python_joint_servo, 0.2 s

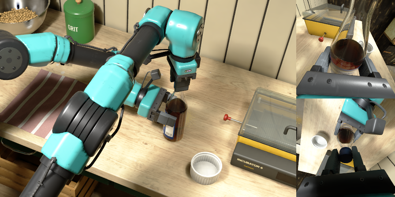R joints -18 54 44 -19 88 50, 783 -125 234, 0 0 -100, 50 87 0, 31. L joints -13 60 66 86 43 57, 784 -124 107, 39 -91 -17, -92 -39 0, 65. Camera -27 -718 1190, 53 46 -72, 69 -72 5
right.servo_j([-0.318, 0.950, 0.773, -0.336, 1.530, 0.873])
right.gripper.move(0.031)
left.servo_j([-0.230, 1.054, 1.148, 1.497, 0.757, 0.993])
left.gripper.move(0.065)

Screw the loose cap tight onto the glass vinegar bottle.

right.servo_j([-0.319, 0.956, 0.766, -0.337, 1.535, 1.330])
right.gripper.move(0.000)
left.servo_j([-0.229, 1.053, 1.149, 1.500, 0.758, 0.989])
left.gripper.move(0.055)
